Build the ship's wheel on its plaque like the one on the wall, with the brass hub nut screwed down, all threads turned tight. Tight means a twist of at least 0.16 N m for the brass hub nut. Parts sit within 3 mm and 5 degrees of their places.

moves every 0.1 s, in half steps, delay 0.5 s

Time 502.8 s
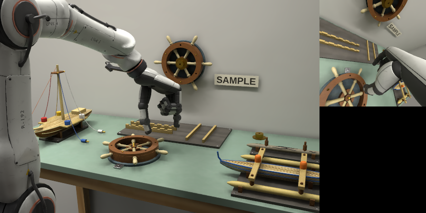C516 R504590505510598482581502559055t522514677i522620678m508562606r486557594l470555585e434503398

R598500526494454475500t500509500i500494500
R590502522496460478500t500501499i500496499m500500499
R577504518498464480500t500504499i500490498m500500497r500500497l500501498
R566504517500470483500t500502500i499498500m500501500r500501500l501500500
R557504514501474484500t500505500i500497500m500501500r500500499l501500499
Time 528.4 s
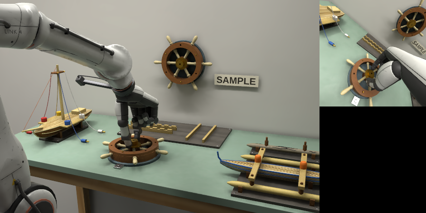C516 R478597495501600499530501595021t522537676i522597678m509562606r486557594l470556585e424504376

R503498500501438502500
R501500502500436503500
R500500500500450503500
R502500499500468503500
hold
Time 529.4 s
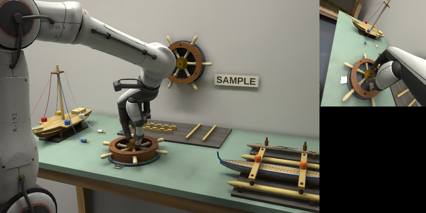C516 R478597495500600501446499584021t522537676i522597678m509562606r486557594l470556585e436503395

R500500497i500494500
R500500497500502500500t500504500i500494500
Rt500504500i500494500
R500500500500504500500i501494500
R500500500500506500500t499503500i500498499
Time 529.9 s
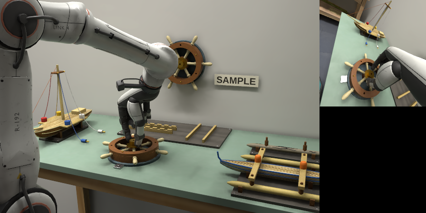C516 R478597495500600500446500584021t522537676i522596678m509562606r486557594l470556585e436503395

R499500498500514500500t499500500i500496499
R499500498500524500500t500505499i500492498m500500498r500500499l501500499
R499498498500544500500t501509497i501488497m500499495r500500496l501500496
R502498499499560498500t502512496i502486496
R500498497500562497500i502487496m500500495r500500496l501501496
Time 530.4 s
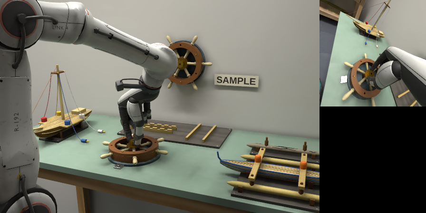C516 R478597495500600500449500586012t522543677i522589679m509562606r486557594l470556585e436503394

R500498497502554499500t502511497m500500495r500500496l501501496
R499498496502550499500r500501496
R499500496499548498500m500500496r500501496l500501497
R500500497499544498500m500500496r500501496l500501497
R500500497499542498500
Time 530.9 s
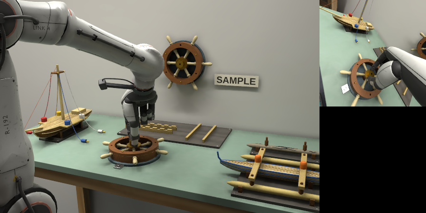C516 R478598496499600499483501598010t521544676i522587678m509562601r486557590l470556581e430503388

R499500496499540498500m500500496r500501496l500501497
R498500497499540498500
R499500498499540498500m500501496r499502498l500501498
R500498497497544500500
R500498497497544500500m500502498r499502499l500501499
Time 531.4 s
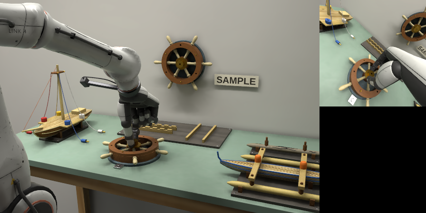C516 R478598496499600500527500596010t521544676i522588678m509562595r486558584l470558576e424503378

R500500497499544498500
R500498497499544498500
R500498497497554500500
R500498497497568500500
R499498498497578500500
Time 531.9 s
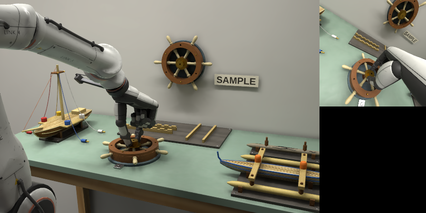C516 R478598496499600500565500576010t522544676i522588678m509564589r486560580l469559573e425504374

R499498498497586500500
R499498498497594500500
R499498498497596500500
R499498498497598502500
R500498500497598502500
